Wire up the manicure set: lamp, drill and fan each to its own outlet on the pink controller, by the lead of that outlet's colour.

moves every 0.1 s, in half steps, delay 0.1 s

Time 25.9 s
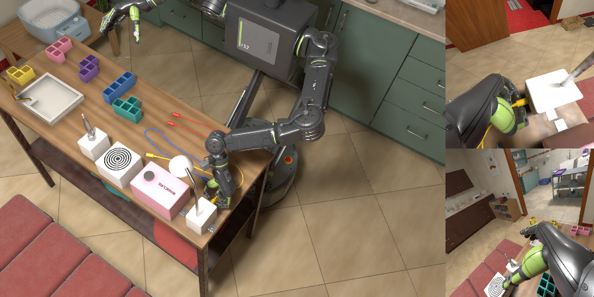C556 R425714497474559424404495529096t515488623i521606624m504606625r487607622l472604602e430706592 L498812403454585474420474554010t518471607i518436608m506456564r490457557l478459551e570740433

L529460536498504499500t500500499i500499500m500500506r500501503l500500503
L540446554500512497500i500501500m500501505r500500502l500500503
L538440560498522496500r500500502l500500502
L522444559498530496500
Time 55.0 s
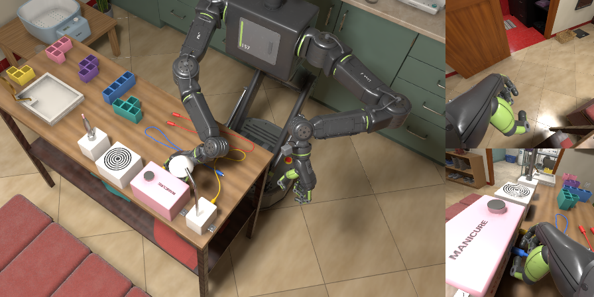C556 R465812426474589463418500558014t517526608i517566608m507544565r490541557l478541553e474753498 L558783394457587476429483568021t517478606i517428607m507457575r490460566l478461559e633734443

R504472511498498499500t500500499i500501500m499500506r500500503l501500503
R508458518498482499500m499500505r500501504l500500503
R511446523500464500500l500500502
R513446530500452500500m500500502r500500502
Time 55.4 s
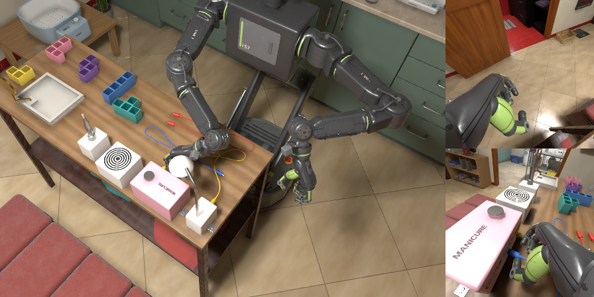C556 R467805428478589460414501550017t517525607i517569608m506543573r490541563l478540557e468749500 L558783394457587476429483568021t517478606i517428607m507457575r490460566l478461559e633734443

R516452533500446500500r500500502
R525460530500442500500l501500501
R534466525500442500500r500499501
R541478520500442500500r500499501
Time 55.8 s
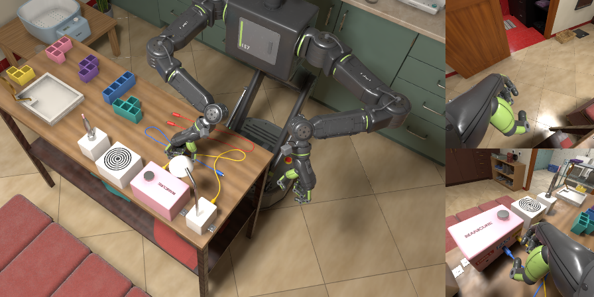C556 R472796434495589454401500512017t517525607i517569608m506544574r490541565l479540559e452741508 L558783394457587476429483568021t517478606i517428607m507457575r490460566l478461559e633734443

R545490518500442500500l500499501
R544504520500442500500
R541516523500442500500
R539524526501442498500
